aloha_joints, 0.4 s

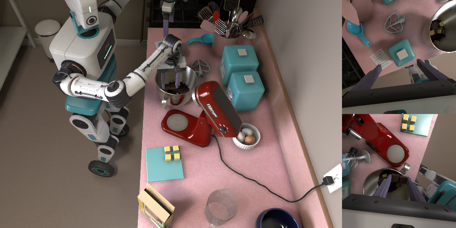R joints 110 20 -88 81 107 -102 134, 480 -75 216, 0 0 -100, -94 -33 0, 53. L joints 129 57 -98 104 117 -109 50, 389 288 268, 0 0 -100, 0 -100 0, 128. Torso joints 393. Base. Camera 634 -901 1186, -10 56 -82, 98 22 3
[2.248, 0.998, -1.703, 1.815, 2.044, -1.903, 0.874, 1.00, 1.913, 0.345, -1.529, 1.406, 1.870, -1.776, 2.330, 0.41, 0.393, 0.000, 0.000, 0.000]

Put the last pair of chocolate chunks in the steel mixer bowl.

[2.248, 0.998, -1.702, 1.814, 2.044, -1.902, 0.874, 1.00, 1.799, 0.155, -1.574, 1.230, 1.775, -1.677, 2.325, 0.40, 0.393, 0.000, 0.000, 0.000]
